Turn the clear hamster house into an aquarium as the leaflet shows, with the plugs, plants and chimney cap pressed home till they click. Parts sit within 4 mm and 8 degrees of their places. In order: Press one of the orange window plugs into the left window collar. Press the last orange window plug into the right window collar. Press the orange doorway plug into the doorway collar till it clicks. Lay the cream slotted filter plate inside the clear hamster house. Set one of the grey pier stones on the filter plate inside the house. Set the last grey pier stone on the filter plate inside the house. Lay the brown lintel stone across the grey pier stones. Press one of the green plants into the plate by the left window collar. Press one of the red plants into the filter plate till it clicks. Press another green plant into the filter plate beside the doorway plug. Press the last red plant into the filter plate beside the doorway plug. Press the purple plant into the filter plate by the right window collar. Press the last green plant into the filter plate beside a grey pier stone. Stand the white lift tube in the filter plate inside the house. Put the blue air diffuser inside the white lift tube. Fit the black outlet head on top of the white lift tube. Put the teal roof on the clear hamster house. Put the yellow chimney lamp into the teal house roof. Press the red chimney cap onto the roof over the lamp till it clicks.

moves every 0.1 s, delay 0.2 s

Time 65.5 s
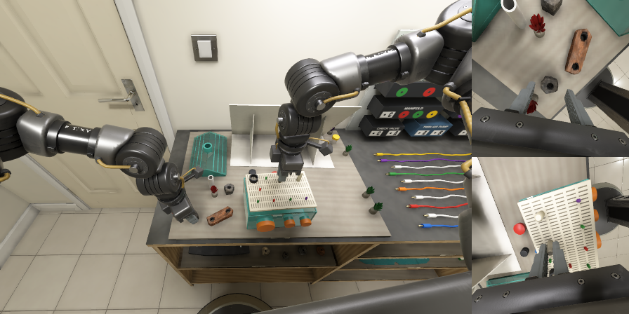C548 R531617337499600501502501400011e587523333 L462641320515598509551500414055e396546313 E491549

L500502500
R500501499501500501500 L501509501
R500502499503500502500 L502517501
R499501499504500503500 L502521501
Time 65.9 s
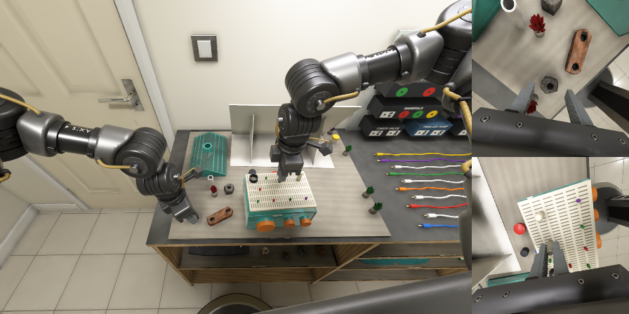C548 R531617337500600501502501400011e587523333 L462642320515598509551500414055e397547313 E491549

R499499500505500504500 L501519501
R499502500 L500512500
R501507499
R503506497
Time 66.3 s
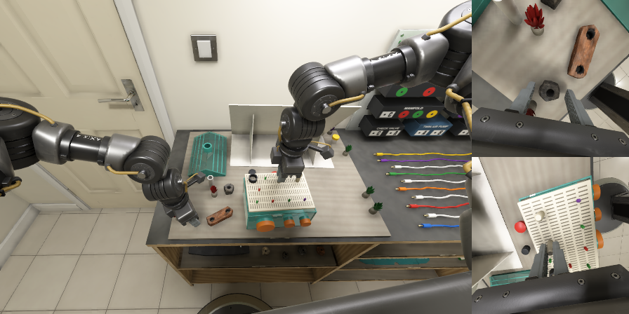C548 R531618337495600507502507400011e590524332 L463650320515598509551500414055e398553313 E491549

R505503496
R504501497
R502502498
R500504500498500498500
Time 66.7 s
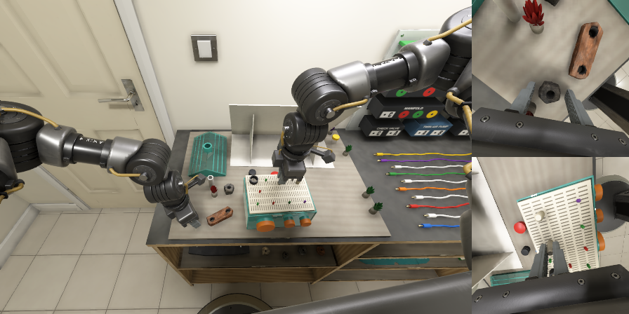C548 R532619336495600507502507400011e591525332 L463650320515598509551500414055e398554313 E491549

R499507501496500496500
R498510501495500496500
R498514501496500497500
R499523501
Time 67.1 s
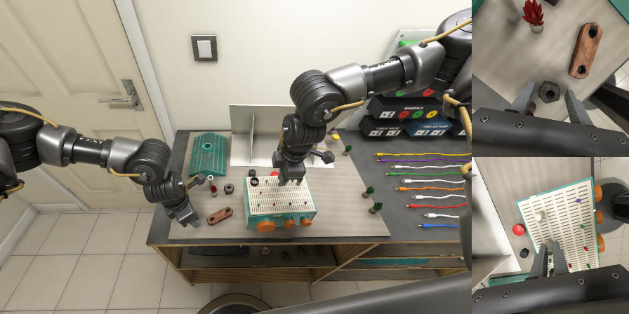C548 R532622336499600502502502400011e588527333 L463650320515598509551500414055e398554313 E491549

R500533500e493523506
R501540500500500500500e494527505
R500540500
R500532500
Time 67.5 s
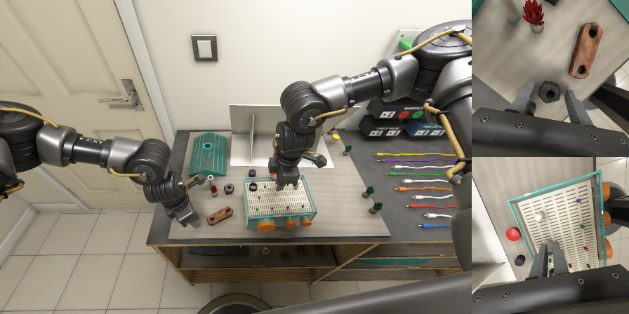C548 R532632336500600501502501400011e584536336 L463650320515598509551500414055e398554313 E491549

R499520500
R500510499
hold
hold
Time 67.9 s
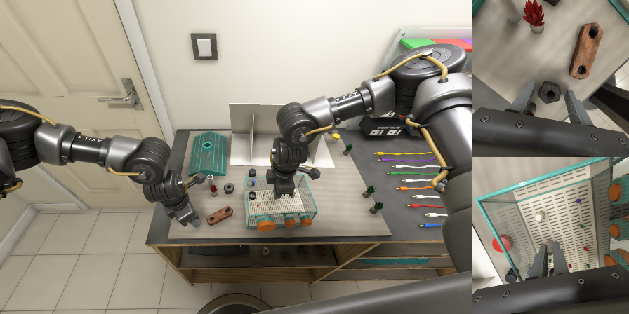C548 R532643336500600500502500400011e583542337 L463649320515598509551500414055e398553313 E491549

hold
R500501500500500500510 L500500500500500500460
R500501500500500500508 L500500500500500500460
L500500500500500500460
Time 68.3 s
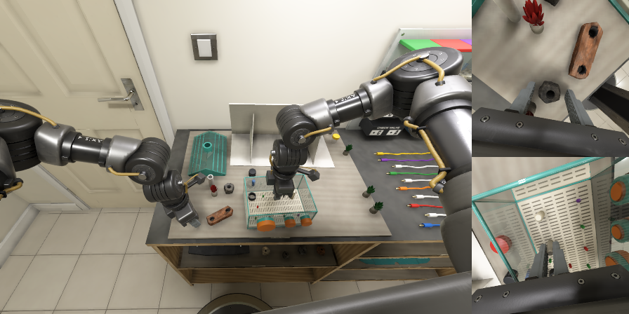C548 R532643336500600500502500400011e583542337 L463649320515598509551500414052e398553313 E491549

L500500500500500500462
R500497500 L500497501
R500487500 L503486502500498500500
R500474500 L509473505500495500500
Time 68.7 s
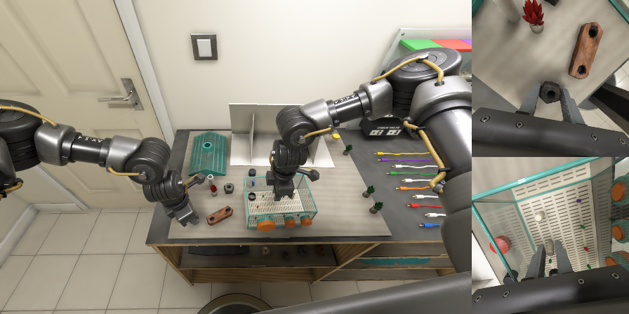C548 R532643336500600500502500400019e583542337 L463649320515598509551500414037e398553313 E491549

R500462500 L522465513500488500500
R500456499e504465495 L534462522500481501500
R501461500 L542461528500476501500
R501472500 L544463529500475500500
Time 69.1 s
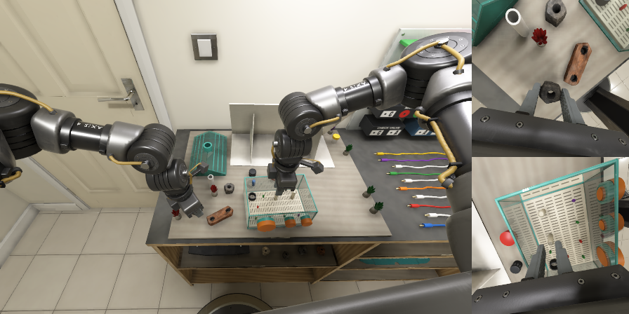C548 R532630336500600501502501400019e586532335 L470637325513598511564500423037e406544316 E491549

R500486500 L543465528500475500500
L541466527500476499500
L533472521501481500500e539481501
L524480515501486500500e530479498
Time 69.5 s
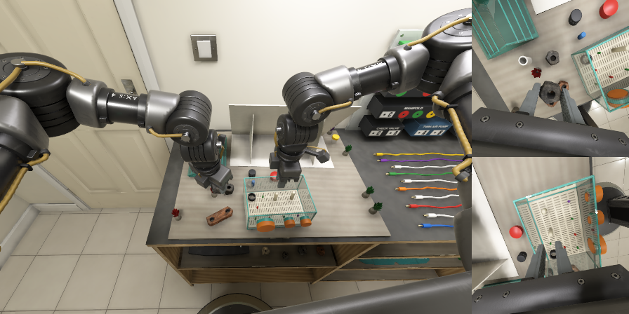C548 R531623336500600500502500400019e586527334 L487623337509599514586500449037e424535319 E491549

L512489508501493500500
R500500499
hold
hold
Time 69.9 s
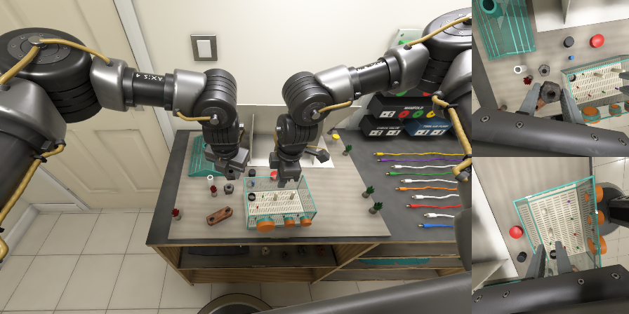C548 R531623336500600500502500400019e586527334 L494618341507598516592500460037e432529319 E491549

hold
L501500500
B500500499
B500500490
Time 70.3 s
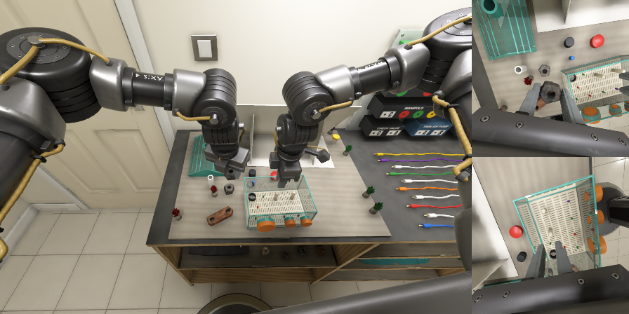C548 R531623336500600500502500400019e586527334 L494618341507598516592500460037e433530318 E491549

B500500474
B500500457
R503500500 B500500445
R504500499 B500500438
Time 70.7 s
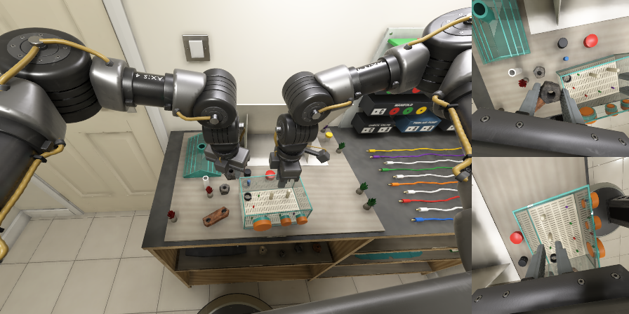C548 R532623336500600500502500400019e584527336 L494618341507598516592500460037e431530317 E491549

L502499500 B500500435
B500500442
B500500453
L498500499 B500500468
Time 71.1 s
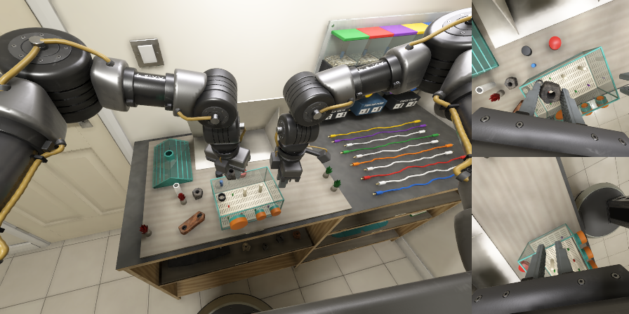C548 R532623336500600500502500400019e584527335 L494618341507598516592500460037e431529317 E491549

R498500500 B500500485
R497500501 L497500500
hold
hold
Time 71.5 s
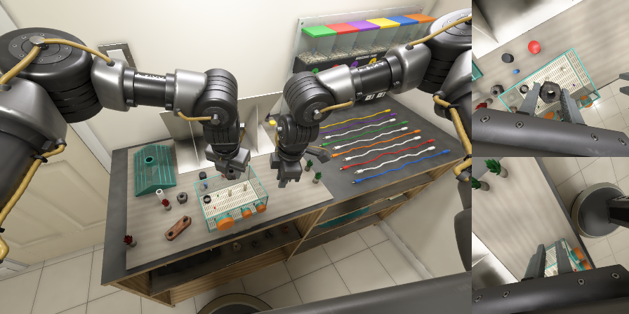C548 R531623336500600500502500400019e586527334 L494618341507598516592500460037e433530319 E491549

hold
hold
L499514500500499500500
L497530500
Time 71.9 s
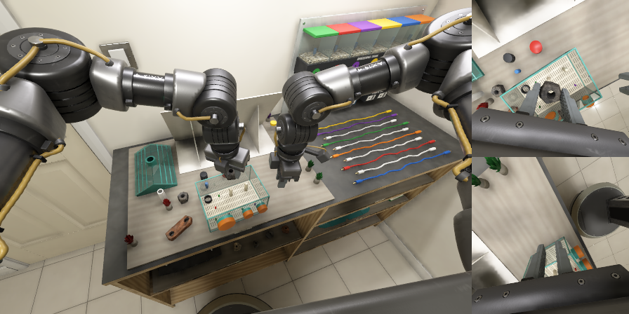C548 R531623336500600500502500400019e586527334 L494618341507598516592500460037e432530319 E491549

L497542499
L499542500
L501533500
L501524499
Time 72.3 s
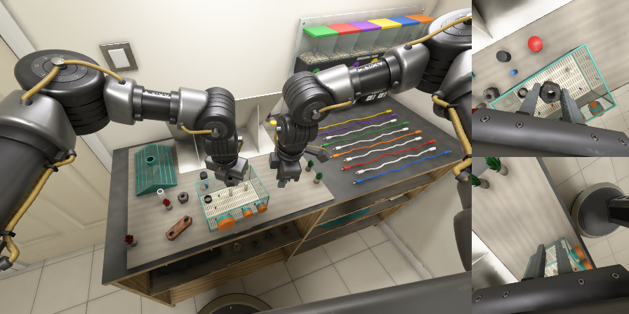C548 R532623336500600500502500400019e586527334 L493632341507598516592500461037e433540320 E491549

L500521499
L499524499
L500523500
L500518500
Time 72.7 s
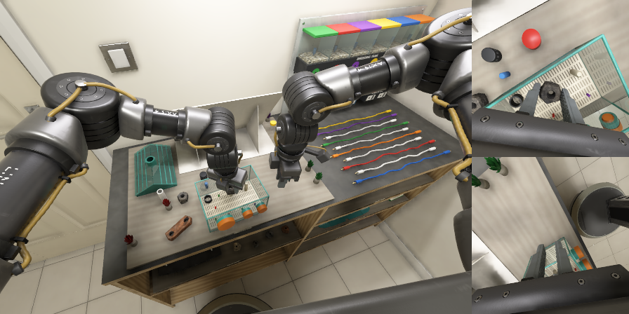C548 R532623336500600500502500400019e586527334 L493643341507598516592500461037e434547320 E491549

L500511500
hold
hold
hold
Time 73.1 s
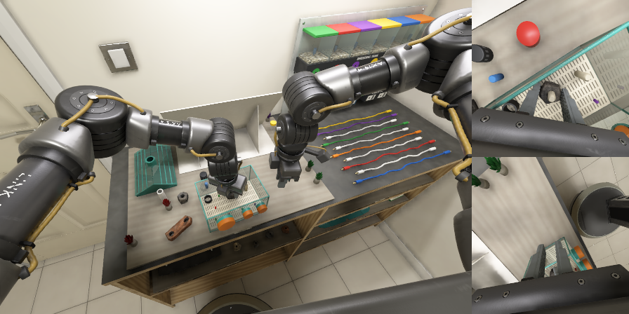C548 R531623336500600500502500400019e586527334 L493647341507598516592500461037e435551320 E491549

hold
L500500500500500500510
L500500500500500500505
hold
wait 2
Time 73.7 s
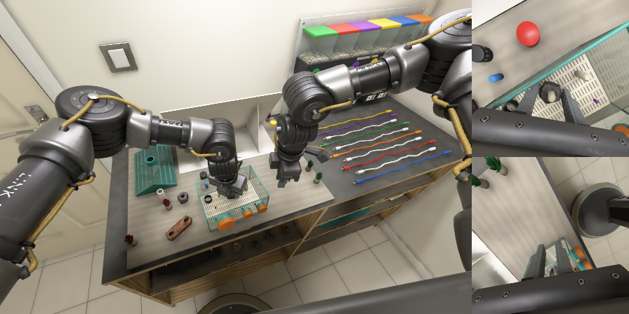C548 R532623336500600500502500400019e586527334 L493647341507598516592500461047e435551320 E491549

hold
R502498497500495500500 L500493500
R507494493500485500500 L500479500
R512488488500473500500 L500462500
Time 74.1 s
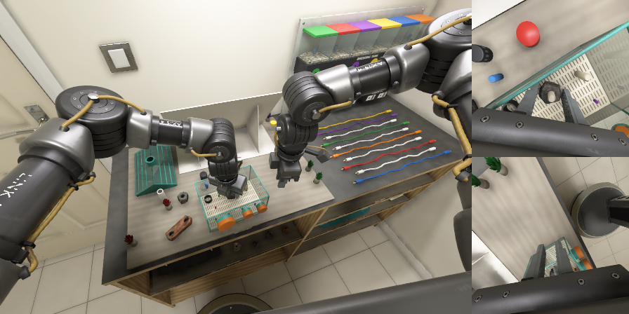C548 R532623336500600500502500400019e586527334 L493647341507598516592500461042e435551320 E491549

R517484484500463500500 L499449499
R520482481500458500500 L492444498e488455497
R521482480500457500500 L479445497e476457495
R517485483499463500500 L463456496500501500500e461466493
